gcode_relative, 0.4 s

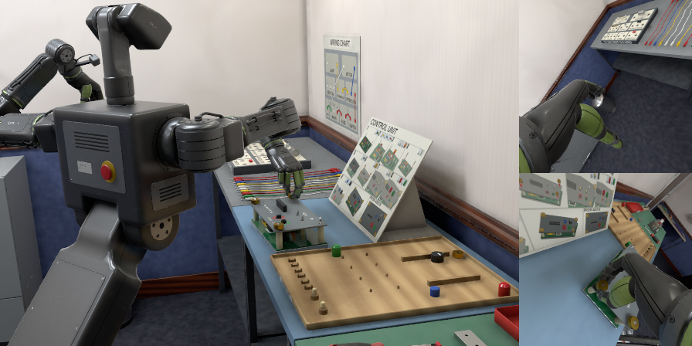R 539 -84 86, 0 -1 -100, -31 -95 1, 17, tips 15 30 124, 23 63 126, 6 62 125, -11 43 56, -22 42 51. L 300 501 321, -1 0 -100, -94 -35 1, 96, tips 15 12 123, 21 -106 124, 4 -106 125, -13 -107 122, -28 -104 102. Base. Camera -821 -1067 579, 75 61 -25, 62 -78 -5

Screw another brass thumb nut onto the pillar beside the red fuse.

T1 G91 G1 X-0.4 Y-0.6 Z0.0 A-0.1 B0.1 C-2.1 S15.3
T1 M100 (thumb) -3.4 -18.1 5.5
T1 M100 (index) 1.8 12.1 3.5
T1 M100 (middle) 0.3 9.0 3.0
